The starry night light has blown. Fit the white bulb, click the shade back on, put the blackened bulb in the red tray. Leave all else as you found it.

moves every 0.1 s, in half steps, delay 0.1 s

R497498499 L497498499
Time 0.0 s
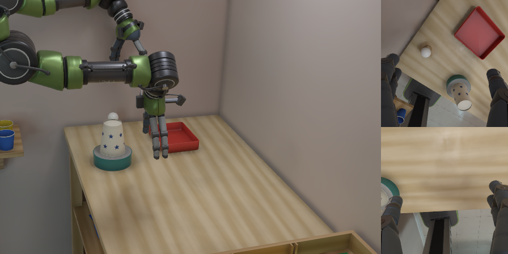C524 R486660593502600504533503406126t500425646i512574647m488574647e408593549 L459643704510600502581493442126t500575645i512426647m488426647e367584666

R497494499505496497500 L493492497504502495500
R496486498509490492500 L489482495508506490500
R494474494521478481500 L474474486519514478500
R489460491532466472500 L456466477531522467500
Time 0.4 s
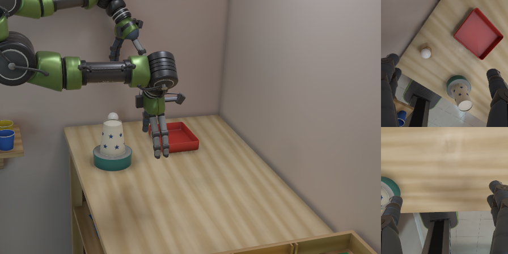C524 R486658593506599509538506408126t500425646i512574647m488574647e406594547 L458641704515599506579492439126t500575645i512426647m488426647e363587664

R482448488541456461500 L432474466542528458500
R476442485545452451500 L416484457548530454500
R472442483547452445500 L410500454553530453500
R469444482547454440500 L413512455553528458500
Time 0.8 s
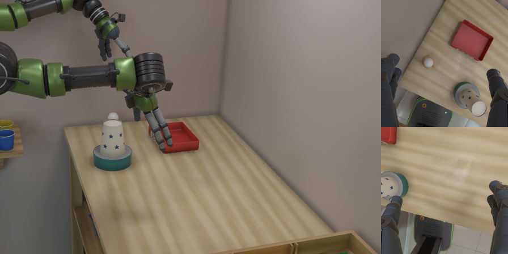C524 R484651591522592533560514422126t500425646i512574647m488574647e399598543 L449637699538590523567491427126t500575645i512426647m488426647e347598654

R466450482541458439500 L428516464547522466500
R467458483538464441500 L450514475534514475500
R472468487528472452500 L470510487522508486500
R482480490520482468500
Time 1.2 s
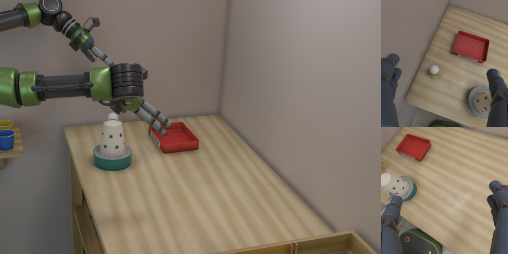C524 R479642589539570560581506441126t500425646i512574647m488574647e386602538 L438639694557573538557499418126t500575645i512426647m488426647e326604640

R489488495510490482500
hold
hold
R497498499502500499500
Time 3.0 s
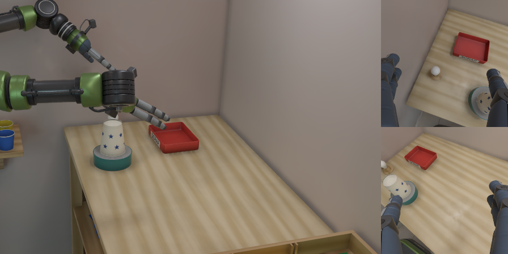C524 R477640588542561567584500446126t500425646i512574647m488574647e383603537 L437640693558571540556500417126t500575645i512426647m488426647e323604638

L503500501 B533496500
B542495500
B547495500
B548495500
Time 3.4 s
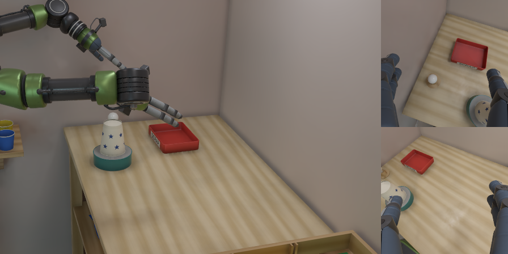C524 R488639592543561567584500446126t500425646i512574647m488574647e394603541 L448639697559570540556500417126t500575645i512426647m488426647e334604642

B544495500
B536496500
B524497500
B511499500
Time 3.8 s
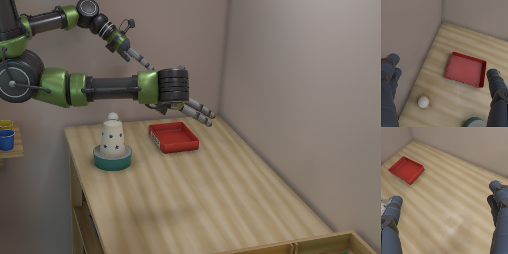C524 R508640599542561567584501446126t500425646i512574647m488574647e411603547 L468640704558571540556500417126t500575645i512426647m488426647e352604648

hold
hold
hold
hold
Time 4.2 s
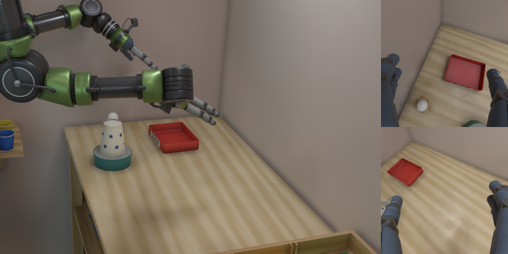C524 R509639599542561567584500446126t500425646i512574647m488574647e413603548 L469639704559571540556500417126t500575645i512426647m488426647e354604649

hold
hold
hold
hold
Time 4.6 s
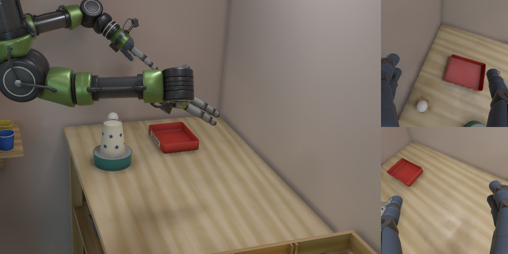C524 R510640600542561567584500446126t500425646i512574647m488574647e414603548 L470640705558571540556500417126t500575645i512426647m488426647e355604650

hold
hold
hold
hold
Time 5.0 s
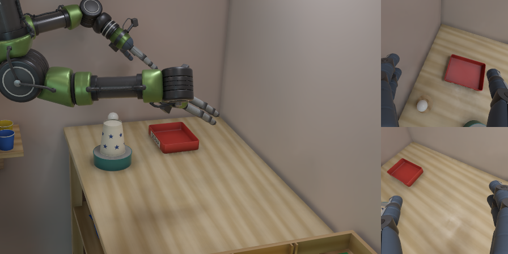C524 R509640600542561567584500446126t500425646i512574647m488574647e414603548 L469639705558571540556500417126t500575645i512426647m488426647e355604649

L500500500
R497506499e500506500 L497506499e500506500
R496518498e500520500 L496518498e500520500
R496536498e500536500 L496536498e501536502
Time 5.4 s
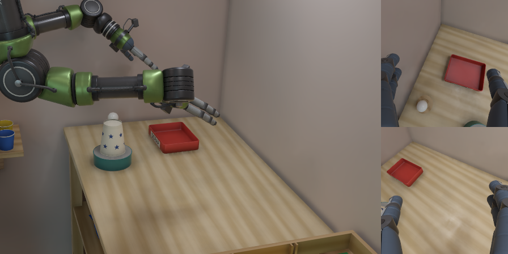C524 R510640600542561567584500446126t500425646i512574647m488574647e414603548 L469640705558571540556500417126t500575645i512426647m488426647e355604649

R497554499e503548501 L497554499e501548502
R498562501e503552501 L498562501e501552502
R500560500e503552501 L500560500e501554502
R500554500e503552501 L500554500e501552502
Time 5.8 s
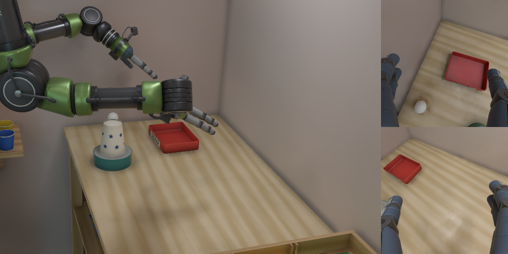C524 R509650600542561567584500446126t500425646i512574647m488574647e414612548 L469649705558571540556500417126t500575645i512426647m488426647e355613649

R499550498e502552499 L497550499e501552502
R497548499e500552500 L497550499e501552502
R497546499e500552500 L497546499e501552502
R497534499e500550500 L497536499e501550502
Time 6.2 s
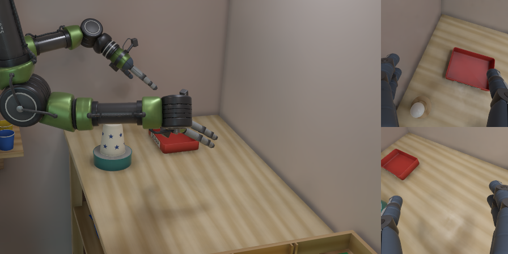C524 R509658600542561567584500446126t500425646i512574647m488574647e414621548 L469658705558571540556500417126t500575645i512426647m488426647e355622649

hold
R497506499
hold
hold
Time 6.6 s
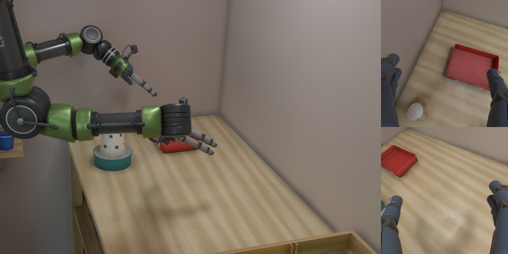C524 R509662600542561567584500446126t500425646i512574647m488574647e414625548 L469662705558571540556500417126t500575645i512426647m488426647e355626649

hold
hold
R485504503502498499500 L501500483500502500500t500498500i500502500m500502500
R465510509505496497500 L502500463500506500500t500490500i500510500m500510500
R433520518511492495500 L506500429500514500500t500488500i500512500m500512500
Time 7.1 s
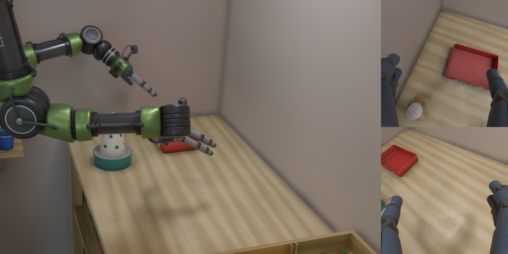C524 R507663600542560568585500447126t500425646i512574647m488574647e412625548 L470662703559571539555500417126t500572646i512429647m488429647e354626649

R407528526516488495500 L507500402499520503500t500489500i500511500m500511500
R384534531519486492500 L508500377499524503500t500489500i500511500m500511500
R374538535521484491500 L510500366498526501500t500489500i500511500m500511500
R371542537522484490500 L511502361500526500500t500489500i500511500m500511500
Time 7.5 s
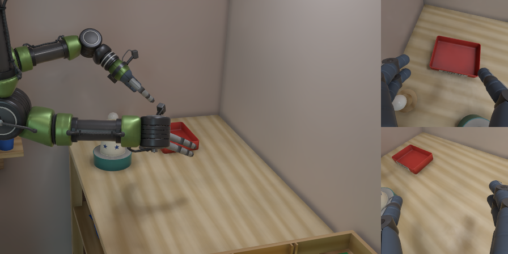C524 R490668605539551576589502454126t500425646i512574647m488574647e399626547 L471662684562572532545501410096t500557646i512444647m488444647e350626646

R371544540522484490500 L512502362500526500500t500498500i500501500m500501500
R372546542522484490500 L514502361500528500500t500487500i500510500m500510500
R373548543524484489500 L513502360497528499500t500496500i500504500m500504500
R375548547524484489500 L511502361499528498500
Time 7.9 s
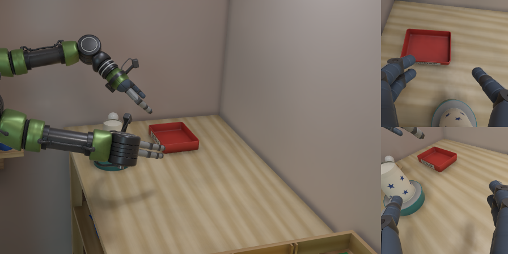C524 R471674612535540585592502461126t500425646i512574647m488574647e388626546 L474663663566572523532501405080t500548646i512451647m488451647e348626646

R380550551524486489500 L511502361499528498500t500492499i500507500m500507500
R394550551521488491500 L512502365499526498500t500501500i500500499m500500499
R410550550519488492500 L511500375499524498500i500499500m500499500
R440538540513492494500 L509500401499520498500t500505500
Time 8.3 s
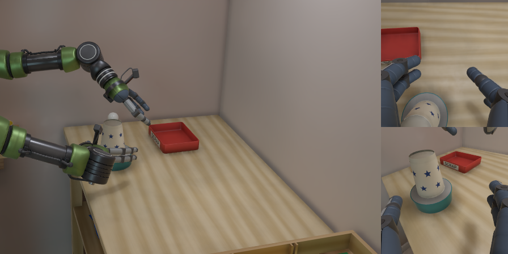C524 R452683620530527592595501469126t500425646i512574647m488574647e381624542 L476663640569571513517501402072t500544646i512456647m488456647e348626646

R464526529509494496500 L506500429499514498500i500498500m500498500
R484512515 L502500460497508499500
hold
hold
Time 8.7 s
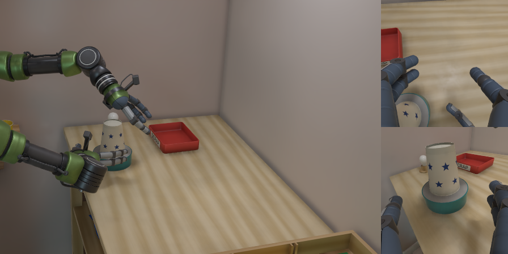C524 R446687625528521594596500472126t500425646i512574647m488574647e382625540 L478663628570571507510500400078t500548646i512453647m488453647e351626646

R497500499
hold
hold
R502506511
R505516523
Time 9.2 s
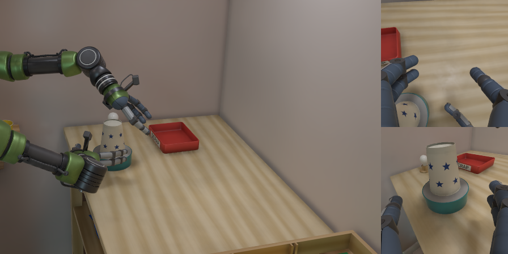C524 R445687625527521594596500472126t500425646i512574647m488574647e383625540 L478663628570571507510500400078t500548646i512453647m488453647e351626646

R511530546
R516542561
R520550573
R521552575t500504500i500496500m500496500
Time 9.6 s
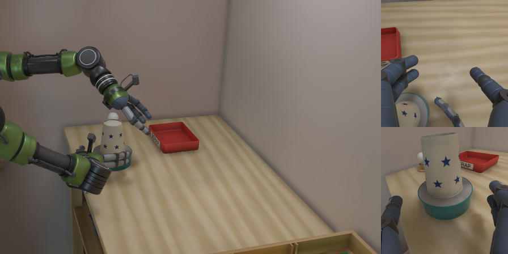C524 R448692633528521594596500472126t500425646i512574647m488574647e389626542 L478663628570571507510500400078t500548646i512453647m488453647e351626646

R516544564t500505500i500495500m500495500
R512534547
R504520528t500504500i500496500m500496500 L497498499
R503510515t500504500i500496500m500496500
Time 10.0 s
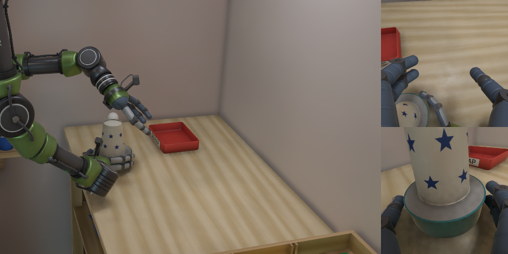C524 R451700643528521594596500472121t500430646i512569647m488569647e403626550 L478663628570571507510500400078t500548646i512453647m488453647e351626646

Rt500504500i500496500m500496500
Rt500504500i500501500m500496500
Rt500506502i500496501m500496501
Rt500520504i500485503m500486503
Rt500533503i500474503m500475503
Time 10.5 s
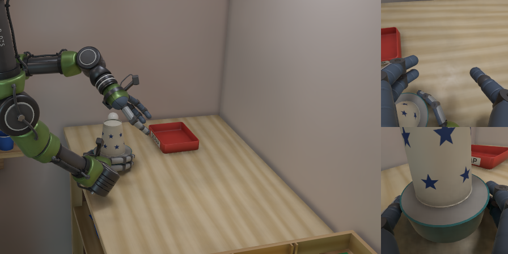C524 R451701644527521594596500472115t500434646i512566647m488566647e405626552 L478663628570571507510500400078t500548646i512453647m488453647e351626646

Rt500536502i500472503m500472503
Rt500536501i500471503m500471503
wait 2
R505492497500502500500 L497482499
R513484491500506500500 L497466499
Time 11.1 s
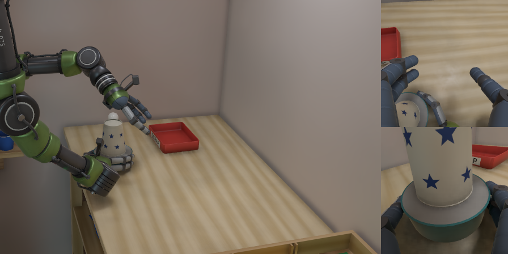C524 R451701645527521594596500472112t500436646i512566647m488565647e405626552 L478663628570571507510500400078t500548646i512453647m488453647e351626646

R536476481500518500500 L497446499
R561468472501528497500 L499438498
R582468460501538497500 L499448498
R595470452501542497500 L499466498
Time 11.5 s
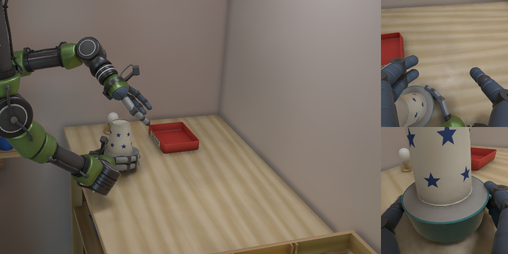C524 R458698641537522590593500462111t500436646i512565647m488565647e402626549 L478655628570571506509500400078t500548646i512453647m488453647e351626646

R602478447500546500500 L497484499
R605488448502548499500i500483501m500466502
R599502451502546499500t500534499i500493499m500459501
R588512456502542499500
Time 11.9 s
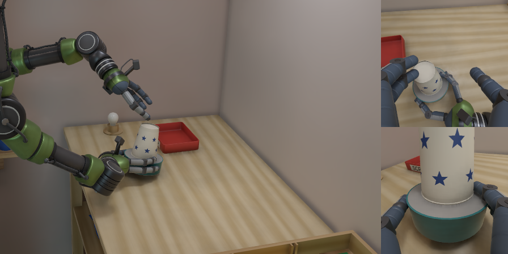C524 R476695633559522578580500440101t500440647i512549650m488568647e399626547 L478652628570571507509500400078t500548646i512453647m488453647e352626646

R567520468502532499500
R543524479502524499500
R521522488
R510518493498508501500
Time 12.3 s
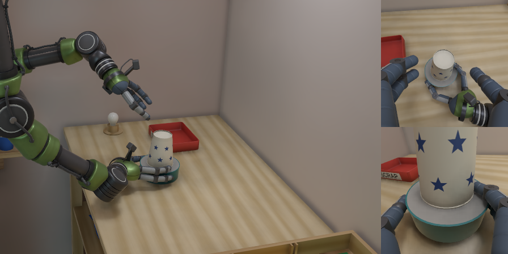C524 R487698628572520567568500427101t500439646i512549648m488567646e404626550 L477652628570571507510500400078t500548646i512453647m488453647e352626646

hold
Rt500535500i500496501
hold
Ri500487500m500469502
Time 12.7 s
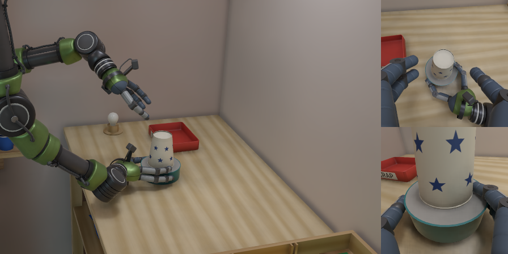C524 R487699628574519565567497426101t500438646i512548648m488565646e405626550 L477652628570571507510500400078t500548646i512453647m488453647e352626646

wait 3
L503500498
L505500497
L507502496
hold
hold
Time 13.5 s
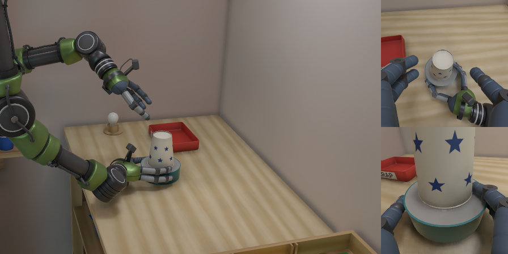C524 R487699628574519565567497426101t500437645i512547648m488565647e405626550 L477652628570571507510500400078t500548646i512453647m488453647e352626646

hold
R501510494503500508500
R499506496502500506500
R501502497501500504500
R499498498501502502500
R499496498
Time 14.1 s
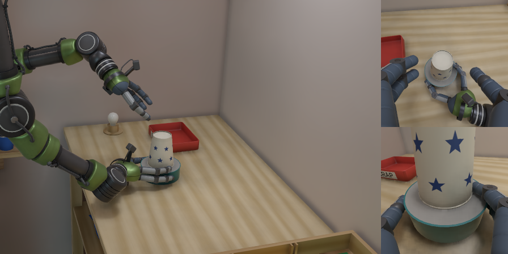C524 R487699628574519565567496426101t500438645i512547648m488565646e404626550 L478652628570571507510500400078t500548646i512453647m488453647e352626646

R499500498501500502500t500527502i500491501m500477503 L499498498
R497500499t500509501i500497500m500492501
Rt500499500i500501500m500501500
R497498499501500502500t500498500i500502500m500502500
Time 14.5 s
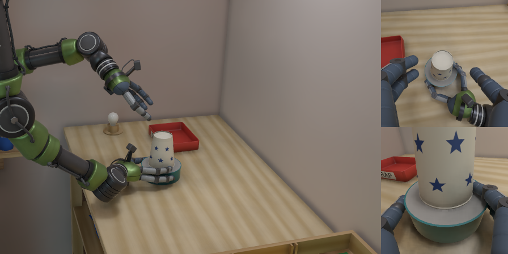C524 R488699627574519565566496425102t500437645i512547649m488566646e404626550 L478652628570571507509500400078t500548646i512453647m488453647e352626646

Rt500497500i500504500m500503500
Rt500497500i500505500m500504500
Rt500492501i500522499m500506500
Rt500491501i500521499
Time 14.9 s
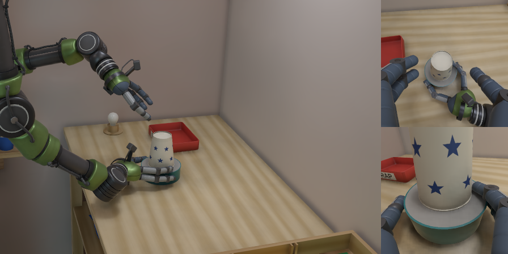C524 R488698627574519565566496425111t500433645i512552649m488570646e404626550 L478652628570571507509500400078t500548646i512453647m488453647e352626646

Rt500495500i500517498
Ri500507498m500500501
Ri500503499m500499501
hold
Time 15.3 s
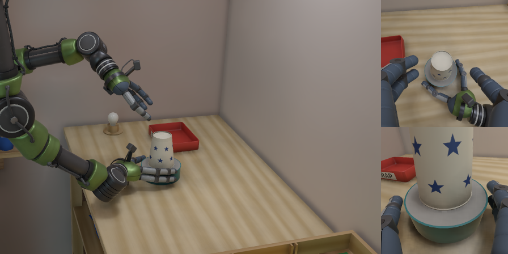C524 R487698628574519565567497425126t500426645i512572647m488574646e404626550 L478652628570571507510500400078t500548646i512453647m488453647e352626646

Rm500499500
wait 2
R500504500501500502500
R501508502501500504500t500505500i500496500m500496500
R504512502500500507500i500495500m500495500
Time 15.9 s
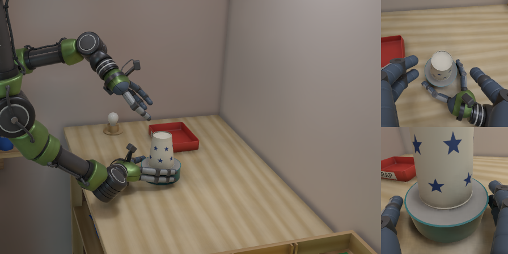C524 R487699628574519565567497425126t500426645i512573647m488573647e404626550 L478652628570571507510500400078t500548646i512453647m488453647e352626646

R506512501500500507500t500505500m500495500
R506510501500500507500t500505500i500496500m500496500
Rt500505500i500496500m500496500
R500502500t500505500i500496500m500495500
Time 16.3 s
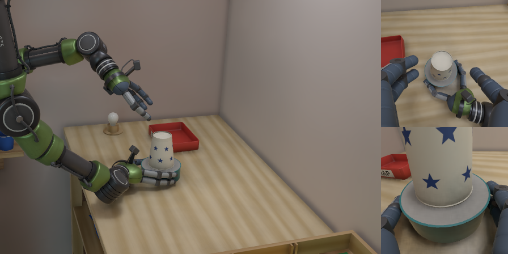C524 R489701628573522565567500425117t500433645i512567647m488567647e407626551 L478652628570571507510500400078t500548646i512453647m488453647e352626646

Rt500506502i500496501m500496501
Rt500520503i500486503m500486503
Rt500534503i500475504m500476504
Rt500537501i500472503m500472503
Rt500538500i500471502m500471502
L500506500
L506516501
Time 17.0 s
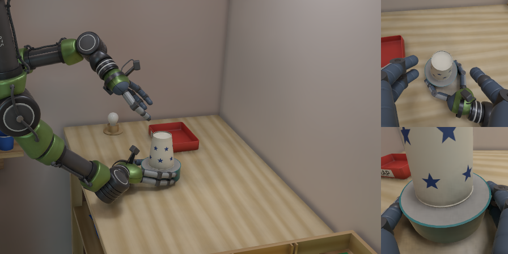C524 R488701628573523565567500425112t500436645i512565647m488565647e407626551 L478652628570571507510500400078t500548646i512453647m488453647e352626646

L511538502
L519562504
L529582505
L537594505
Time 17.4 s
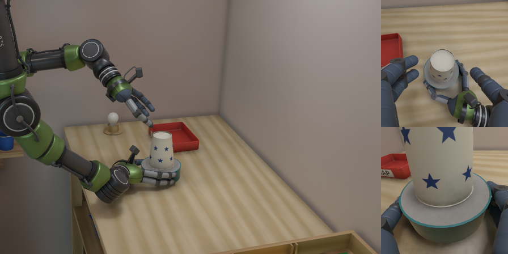C524 R488701628573523565567500425112t500436645i512565647m488565647e407626551 L481659628570571507509500400078t500548646i512453647m488453647e353626646

L539592505t500495500i500505500m500505500
L537582505
L531564503i500505500m500505500
L523542502t500495500i500505500m500505500
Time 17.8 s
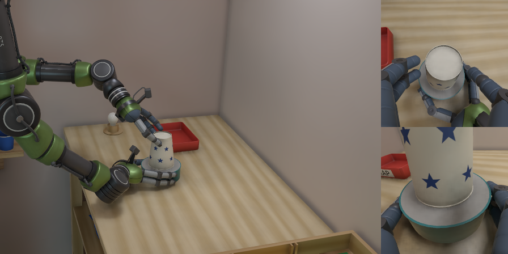C524 R488701628573523565567500425112t500436645i512565647m488565647e407626551 L488676629570571507510500400070t500544646i512457647m488457647e361626646

L513522501t500495500i500505500m500505500
L506508501t500495500i500505500m500505500
Lt500495500i500505500m500505500
L500500500t500495500i500505500m500499500
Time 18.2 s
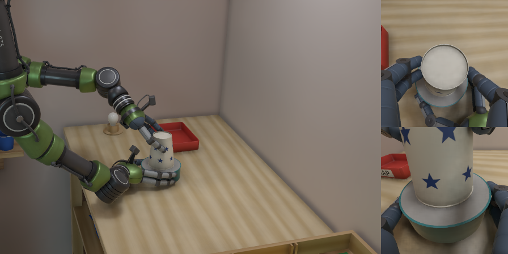C524 R488701628573523565567500425112t500436645i512565647m488565647e407626551 L490679630570571507510500400060t500538646i512463647m488461647e364625646

Lt500499500i500505500m500499500
Lt500498500i500501500m500502500
Lt500497500i500502500m500505500
Lm500504500
Lt500496500i500503500
Lt500496499
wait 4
L496498501
hold
hold
hold
Lt500494499i500504499m500505499
Lt500490499i500507499m500508499
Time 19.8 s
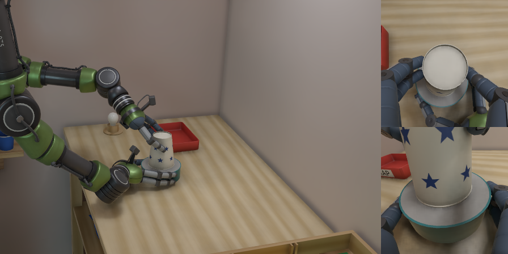C524 R489701628573523565567500425112t500436645i512565647m488565647e407626551 L490679630570571507510500400057t500537645i512465647m488462647e364625646

Lt500489499i500508499
Lt500488498i500509498m500509499
Li500509498m500510499
hold
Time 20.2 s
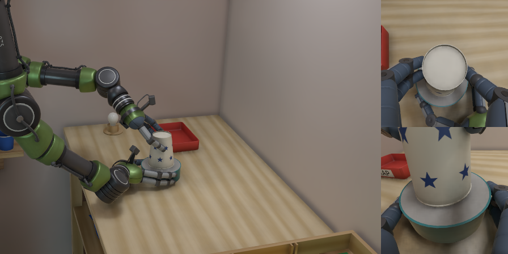C524 R489701628573523565567500425112t500436645i512565647m488565647e407626551 L490679630570571507509500400054t500535645i512466647m488463647e363625646

Li500509499
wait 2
Lt500495499i500504499m500504499
Lt500501500i500499500m500499500
Lt500502500i500498500m500498500
Lt500502500i500497500m500497500
Li500498500m500498500
Lt500501500
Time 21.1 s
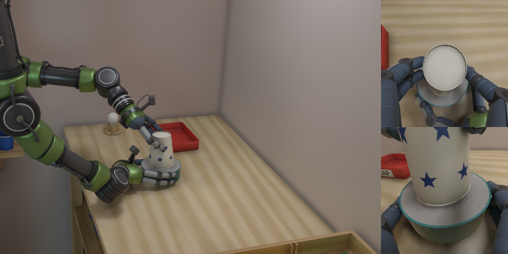C524 R489701628573523565567500425112t500436645i512565647m488565647e407626551 L489679630570571507510500400055t500536645i512465646m488463647e363625646

L499496498m500501500
L497492499m500501500
L497478499
L498462501
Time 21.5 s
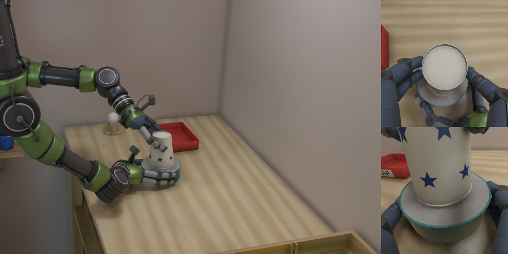C524 R489701628573523565567500425112t500436645i512565647m488565647e407626551 L489678630570571507510500400058t500537645i512464646m488462647e363625646

L500440500
L500418500
L499408498
L499408498t500499500
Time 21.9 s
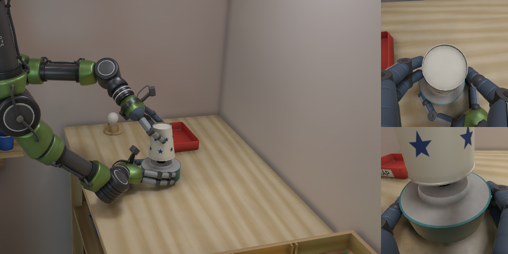C524 R489701628573523565567500425112t500436645i512565647m488565647e407626551 L489670630570571507509500400058t500537645i512464646m488462647e362626646

L499424498
L500448500
L500472500
hold
